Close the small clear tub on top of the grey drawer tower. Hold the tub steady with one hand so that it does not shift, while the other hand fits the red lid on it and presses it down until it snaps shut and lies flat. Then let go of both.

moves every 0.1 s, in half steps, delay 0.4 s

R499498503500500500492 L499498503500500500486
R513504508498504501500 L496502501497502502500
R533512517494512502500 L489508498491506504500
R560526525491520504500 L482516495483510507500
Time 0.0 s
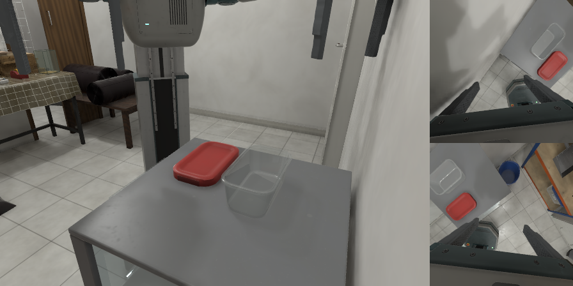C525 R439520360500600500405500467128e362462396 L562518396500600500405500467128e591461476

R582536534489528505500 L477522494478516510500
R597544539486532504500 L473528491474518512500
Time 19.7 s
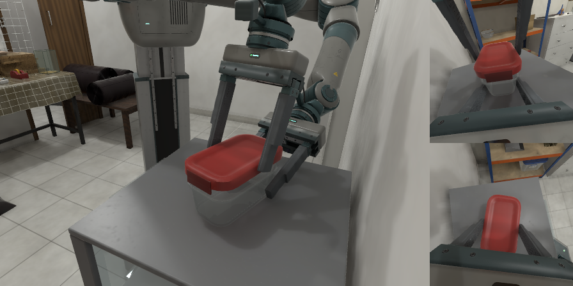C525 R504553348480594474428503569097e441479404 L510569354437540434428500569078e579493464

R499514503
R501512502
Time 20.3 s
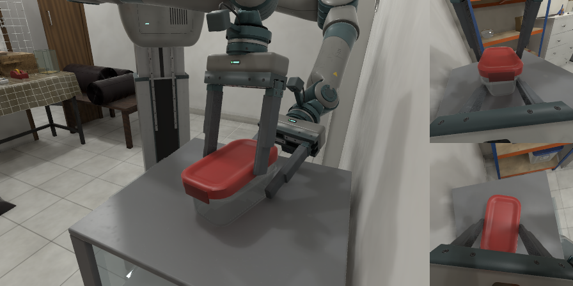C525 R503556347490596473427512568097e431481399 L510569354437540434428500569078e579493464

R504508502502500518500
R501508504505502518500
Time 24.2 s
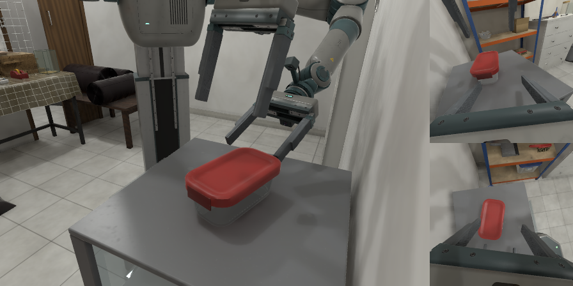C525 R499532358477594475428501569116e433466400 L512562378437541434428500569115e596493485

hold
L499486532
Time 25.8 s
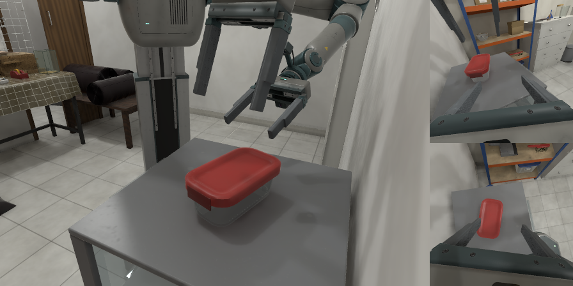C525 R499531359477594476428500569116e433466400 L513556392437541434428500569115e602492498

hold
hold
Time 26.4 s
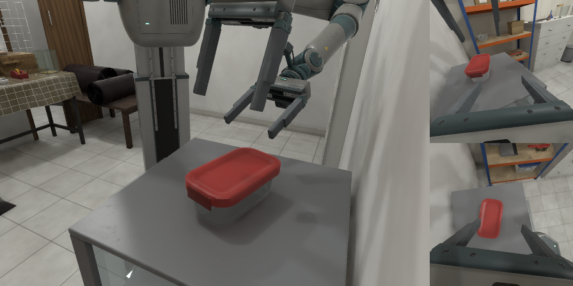C525 R499531359477594476428500569116e433466400 L513556392437541434428500569115e602492498

hold
hold
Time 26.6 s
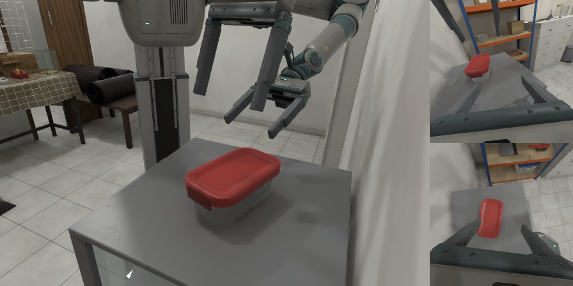C525 R499531359477594476428500569116e433466400 L513556392437541434428500569115e602492498

done
